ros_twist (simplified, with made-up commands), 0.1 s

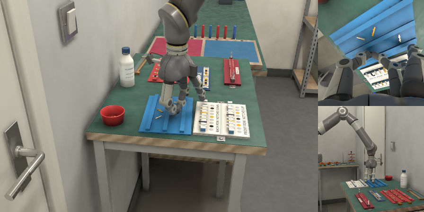R 542 -255 41, 0 -1 -100, -64 -77 0, 1, tips 0 -13 176, 30 106 171, 0 11 178, -30 107 170. Base. Camera 636 616 536, -4 -87 -49, -100 5 -1

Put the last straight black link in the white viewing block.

twist: {linear: {x: -0.038, y: -0.023, z: 0.062}, angular: {x: 0.00, y: 0.00, z: -0.63}}
gripper: {position: 0.000}
thumb: {thumb_x: 0.000, thumb_y: 0.000, thumb_z: 0.000}
index: {index_x: 0.000, index_y: 0.000, index_z: 0.000}
middle: {middle_x: 0.000, middle_y: 0.000, middle_z: 0.000}
ring: {ring_x: 0.000, ring_y: -0.012, ring_z: 0.007}
cmd_vel: {linear: {x: 0.000, y: 0.000}, angular: {z: 0.00}}
